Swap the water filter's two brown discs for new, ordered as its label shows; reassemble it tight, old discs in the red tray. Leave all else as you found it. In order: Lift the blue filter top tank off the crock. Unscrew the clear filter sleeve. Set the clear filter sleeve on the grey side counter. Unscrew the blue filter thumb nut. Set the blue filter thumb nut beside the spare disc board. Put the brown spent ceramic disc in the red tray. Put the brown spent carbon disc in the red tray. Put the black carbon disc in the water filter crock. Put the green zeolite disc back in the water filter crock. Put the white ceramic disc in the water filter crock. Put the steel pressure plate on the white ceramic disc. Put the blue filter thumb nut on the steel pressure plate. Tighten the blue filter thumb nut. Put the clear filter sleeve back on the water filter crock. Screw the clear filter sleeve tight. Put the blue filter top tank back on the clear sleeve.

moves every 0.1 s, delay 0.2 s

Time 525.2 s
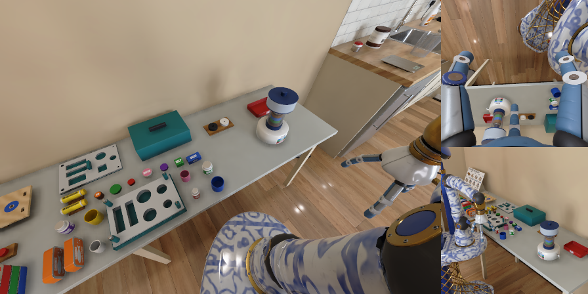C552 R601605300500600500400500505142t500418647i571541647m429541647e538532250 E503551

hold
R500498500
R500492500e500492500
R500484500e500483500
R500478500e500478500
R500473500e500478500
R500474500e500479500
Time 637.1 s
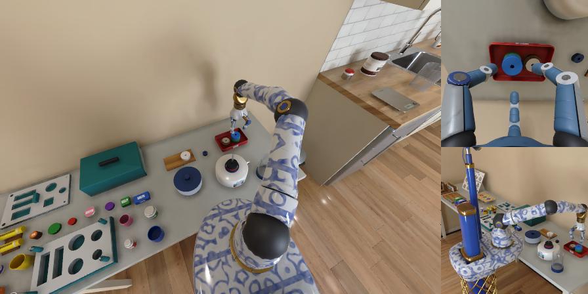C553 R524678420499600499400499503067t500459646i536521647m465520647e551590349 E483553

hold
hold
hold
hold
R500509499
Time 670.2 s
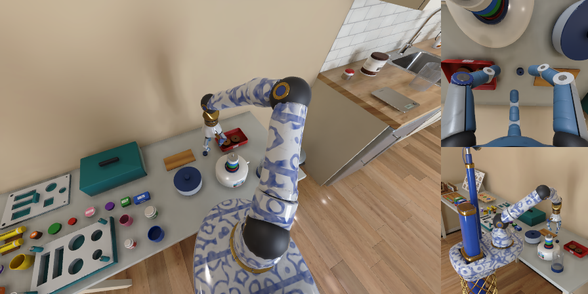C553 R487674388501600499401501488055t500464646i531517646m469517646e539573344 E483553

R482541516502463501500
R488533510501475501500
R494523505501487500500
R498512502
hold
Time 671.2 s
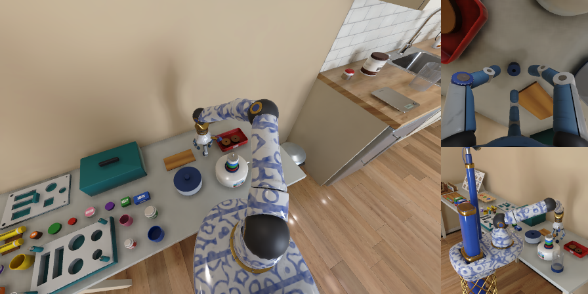C553 R477696396500600500428500431055t500464646i531517646m469517646e533593353 E483553

R500522501
R500518500t500500501m501500500
R500511499t500504500i495497499m505497499
Rt500499500i500500501m500500501
Rt500504499i496498499m505497499
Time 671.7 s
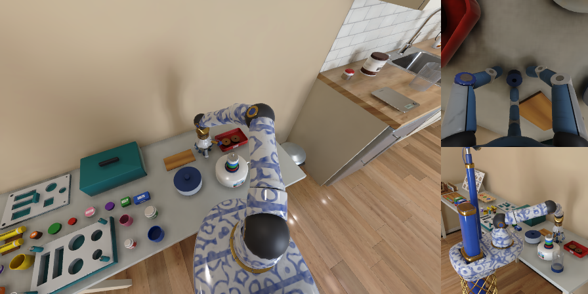C553 R477705396501600499428500431046t500468647i526515646m473515646e531599355 E483553

Rt500500501i501501501m499501501
Rt500501500
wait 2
Rt500504500i496497500m504497500
hold
Ri495497500m505497500
Rt500504500i495497500m505498500
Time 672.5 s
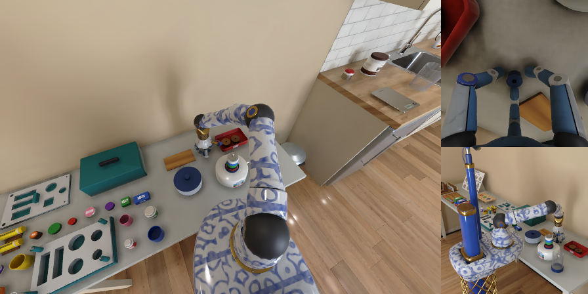C553 R477705396501600500428500431040t500472646i524514647m476514647e531598355 E483553

Rt500504500i495498500m505498500
Rt500504500i495497500m505497500
Rt500504500i495497500m505497500
Rt500502501i499500500m501500500
Rt500504499i494497497m506497497
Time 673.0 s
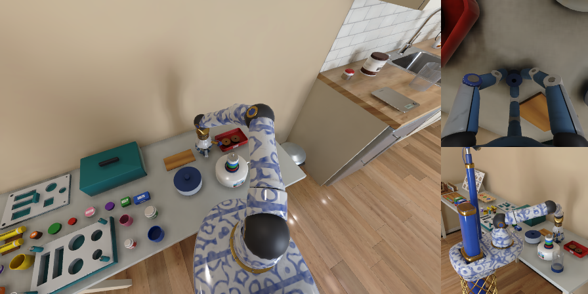C553 R477705396500600500428500431027t500478647i518510647m482510647e531598355 E483553

Rt500508496i488493493m512493493
Rt500511494i484491491m516490491
Rm515491492
R500499500t500511495
Re504502500
R500493500500499500500
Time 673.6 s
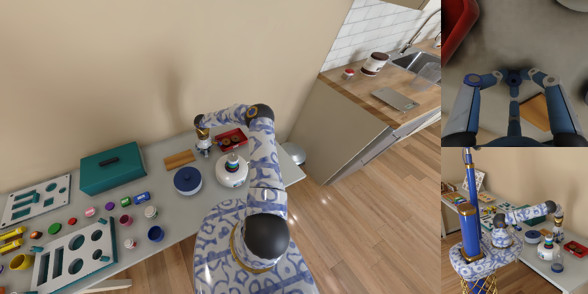C553 R477705396501600500428500431024t500479646i516509646m483509646e531598355 E483553

R501484499500498500500
R505473495500492500500
R511462490500481500500
R517458486500472500500
R521458482500467500500e532472484
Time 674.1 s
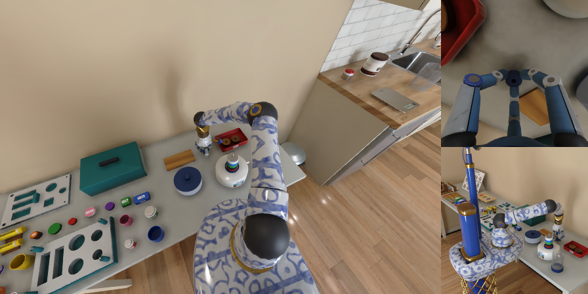C553 R478699396500600500432500427024t500479646i516509646m483509646e534595354 E483553

R523459479500466500500e534475482
R525460478499465500500
R526462477499465500500
R527463477499465500500
R527463476499466500500
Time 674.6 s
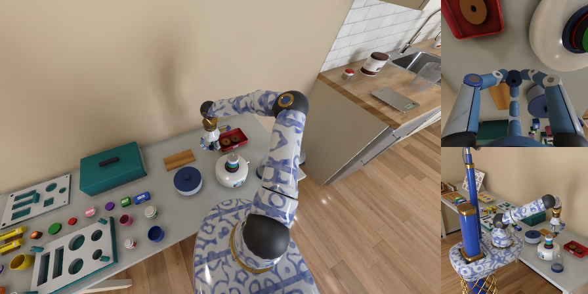C553 R491674385500600501491501400024t500479646i516509646m483509646e554576342 E483553

R528464475499466499500e532485471
R529466475499466499500e533489470
R529468475499466500500i486491493m515493493e533491468
R527473476499471500500e529494470
R523481480499479500500
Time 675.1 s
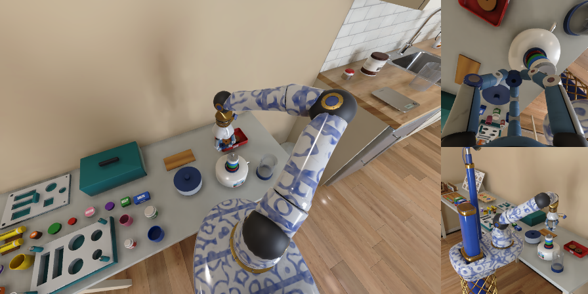C553 R504656373500600501547501411024t500479646i516509646m483509646e568568329 E483553

R516491486499488500500
R508501493499495500500
R502505498
hold
hold
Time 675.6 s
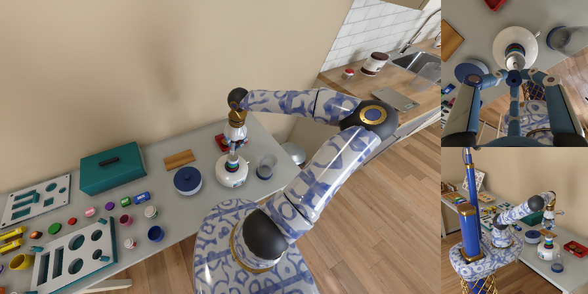C553 R514649363500600500573500432024t500479646i517509646m483510646e578567317 E483553

hold
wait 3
R501500501
R502501501i485493492
R501503500
R500505500
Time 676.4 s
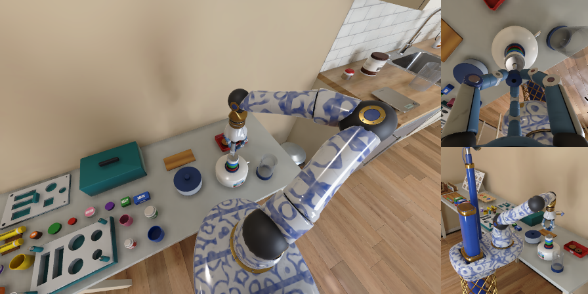C553 R515649363500600500573500432024t500479646i517509646m483510646e578567317 E483553

R500506500
R500506500
R500505499
R500505500
R500505500
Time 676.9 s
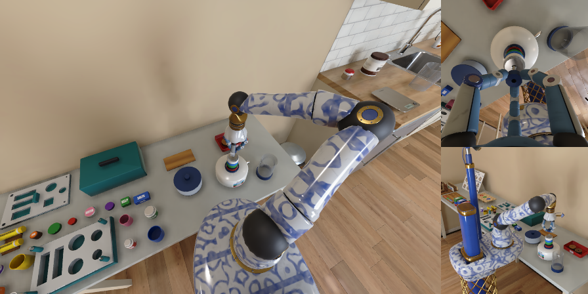C553 R515653363500600500573500432024t500479646i517509646m483510646e579568318 E483553

R500505500
R500505500
R500505500
R500505500
R500505500
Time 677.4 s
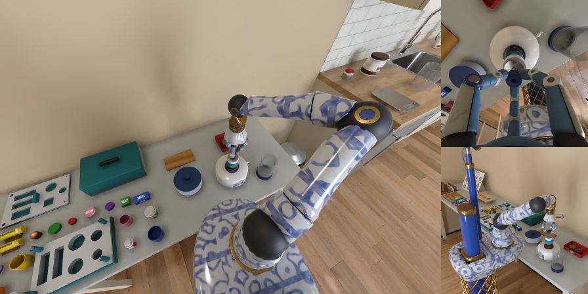C553 R515655364500600500573500432024t500479646i517509646m483510646e579569319 E483553

R500505500
R500506500
R500506500
R500505500i486492493m514491492
R500505500
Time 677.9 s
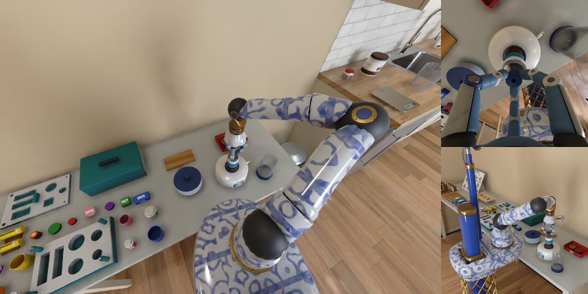C553 R515658364500600500573500432024t500479646i517509646m483510646e579570320 E483553

R500505500
R500505500
R500504500
hold
R500500500
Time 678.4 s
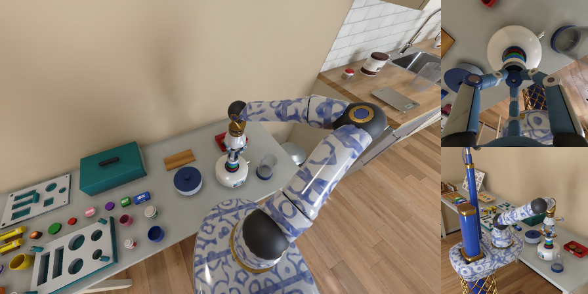C553 R515661364500600500573500432024t500479646i516509646m483509646e578571321 E483553

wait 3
Rm515493493
hold
hold
R500500500500509500500
R500500500500523500500
R499501500500537500500
R499501500500548500500
R499500500500553500500e486482495
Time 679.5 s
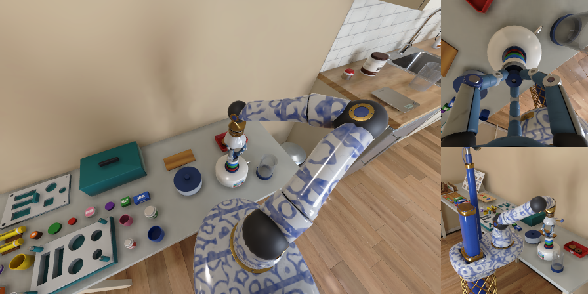C553 R515661363500600500555500417024t500479646i517509646m483510646e577569321 E483553

R499501500499553500500
R499501500499553500500
R499501500500554500500i485493493m513491493
R499501501500554500500e481483495
R499501501500554500500
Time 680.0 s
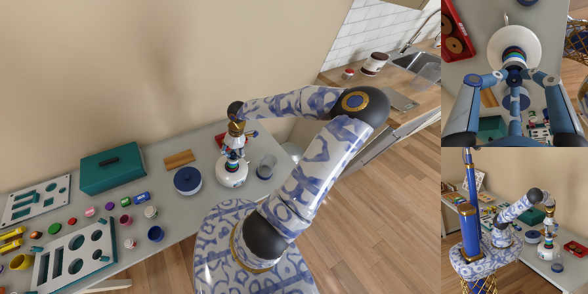C553 R514661363500600500452500412024t500479646i517509646m484510646e566556317 E483553

R500501501500554500500
R500501501499554500500
R500501501499554500500e481489497
R500501501500554500500
R500501501500553500500
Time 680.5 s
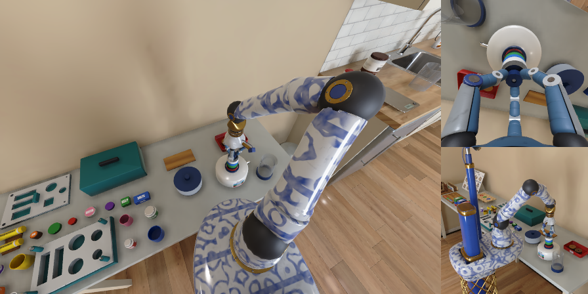C553 R514661364500600500401500485024t500479646i517509646m484510646e557550315 E483553

R500501501500554500500
R500501501500554500500e483493497
R500501501500554500500
R501501501500554500500
R501501501500553500500t500511495i484494492m513491493
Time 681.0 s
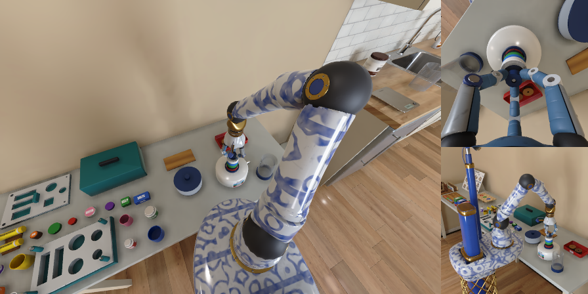C553 R514661364500600500435500576024t500479646i517509646m484510646e547544313 E483553

R501501501500554500500
R501501501500554500500
R501501500500554500500e489498499
R501501500500554500500
R501501500500554500500
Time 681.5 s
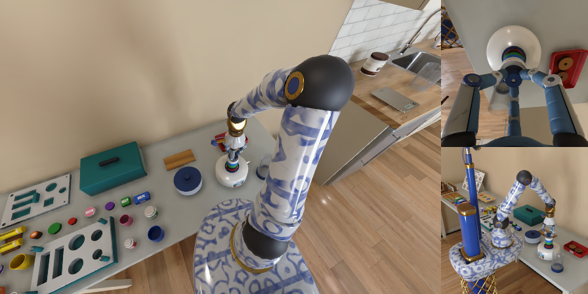C553 R514661364500600500539500592024t500479646i517509646m483509646e537541311 E483553

R500501500500554500500
R500501500500554500500t500512495i486494494
R500501499500553500500
R500501499500554500500
R500501500500554500500e493500499
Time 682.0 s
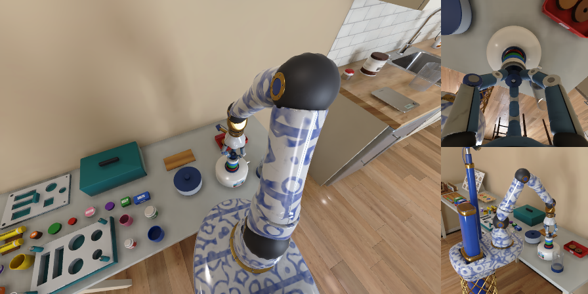C553 R514661364500600500599500516024t500479646i516509646m483509646e530540309 E483553

R500501500500553500500
R500501499500553500500
R499501499500554500500
R499501500500553500500
R499501500500537500500
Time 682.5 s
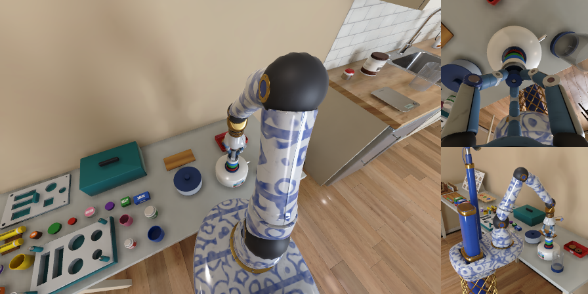C553 R514661363500600500573500431024t500479646i516510646m483510646e526539308 E483553

R499501500500516500500
Ri485492492
hold
Rt500510496i487493494m512492494
R500501500500498500500t500504499i494497498m506496498
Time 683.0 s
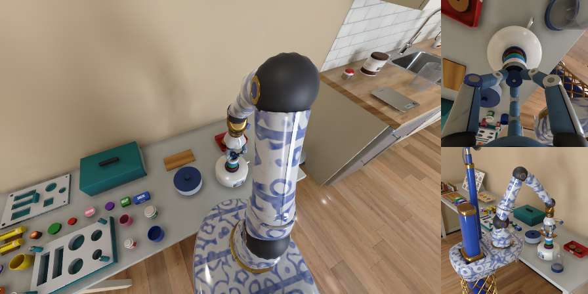C553 R514661363500600500536500407024t500479646i517510646m483510646e522539308 E483553

R500501500500496500500t500499500i500501500m500500501
R500501500499496500500i501501500m499501500
R500501500499497500500t500498500i501501500m499501500
R500501500500494500500t500498500i502501500m498501499
R500500500500488500500t500496500i503501500m497502500
R500500500500477500500t500496500i506503500m495503500
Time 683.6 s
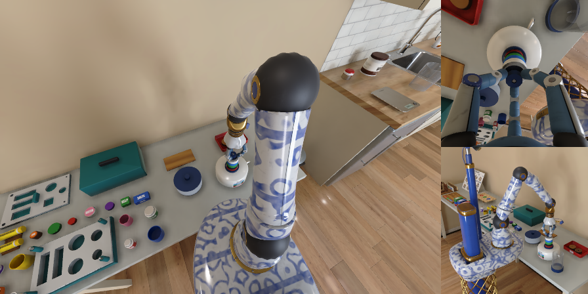C553 R514661363500600500539500408028t500478646i518511647m481511647e523539308 E483553

R500500500500467500500
R500499500500458500500
R500498500500451500500
R500499500500448500500t500499501
R500499500500447500500
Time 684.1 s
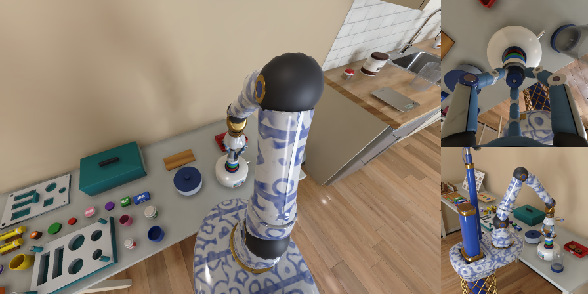C553 R514661363500600500584500446039t500473646i524514647m476514647e526539308 E483553

R500499500500448501500
R500500500500448501500e513501502
R500500500500447500500
R500500500500448500500
R500500500500448500500
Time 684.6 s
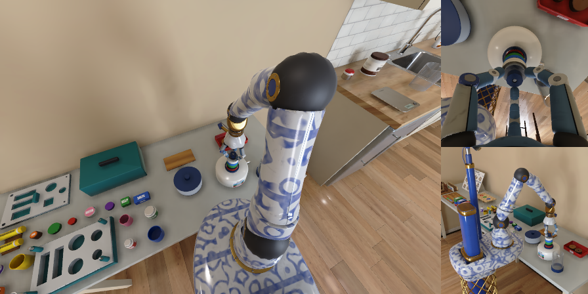C553 R514661363500600500595500531040t500472647i524514647m476514647e530539309 E483553

R500500500500447500500e514502503
R500500500500447500500
R501500500500448500500
R500500500500448500500
R500500500500447500500
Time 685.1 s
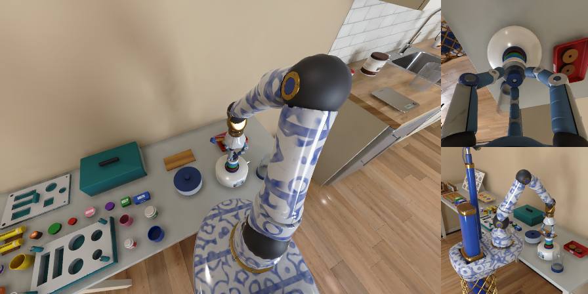C553 R514661363500600500516500599040t500472647i524514647m476514647e537541310 E483553

R500500500500448500500e517505503
R500500500500448500500
R500500500500448500500
R500500500500447500500
R500500500500448500500
